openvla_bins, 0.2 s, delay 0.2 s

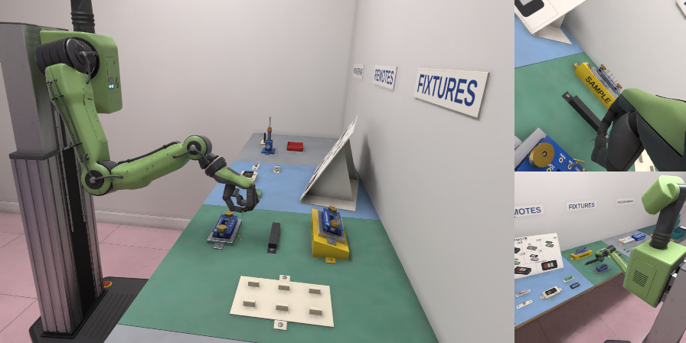R -37 118 944, 10 99 8, 99 -9 -9, 0, tips 18 38 106, 19 52 108, 6 43 71, -10 40 64. Base. Camera 475, 4 -95 -31

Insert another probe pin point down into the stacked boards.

128 128 128 128 128 128 0 128 128 128 128 128 128 128 128 128 128 128 128 128 128 128
